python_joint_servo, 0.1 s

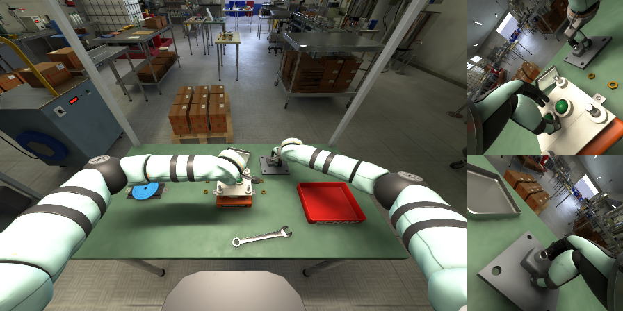R joints 61 43 -68 75 56 -60 75, 616 -198 26, 1 0 -100, 100 0 1, 30, tips 13 17 104, 18 59 105, 3 60 105. L joints 71 30 -73 106 67 -106 121, 466 -1 111, 0 1 -100, -100 4 0, 39, tips 13 -13 105, 18 -65 105, 3 -65 105. Torso joints 290. Base. Head 0 42. Camera 118 -1 599, 69 0 -73, 0 -100 0
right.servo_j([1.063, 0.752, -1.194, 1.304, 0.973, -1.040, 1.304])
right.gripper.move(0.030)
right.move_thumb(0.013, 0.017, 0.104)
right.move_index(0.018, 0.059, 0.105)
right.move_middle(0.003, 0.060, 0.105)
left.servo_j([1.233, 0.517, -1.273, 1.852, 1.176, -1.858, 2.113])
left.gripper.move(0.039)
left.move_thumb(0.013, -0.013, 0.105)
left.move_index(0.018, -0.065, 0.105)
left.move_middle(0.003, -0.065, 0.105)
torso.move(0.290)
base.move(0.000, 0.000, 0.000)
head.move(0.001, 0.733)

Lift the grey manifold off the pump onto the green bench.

right.servo_j([1.063, 0.752, -1.194, 1.304, 0.974, -1.040, 1.303])
right.gripper.move(0.015)
right.move_thumb(0.015, 0.040, 0.098)
right.move_index(0.017, 0.044, 0.101)
right.move_middle(0.004, 0.052, 0.103)
left.servo_j([1.207, 0.508, -1.288, 1.834, 1.127, -1.826, 2.099])
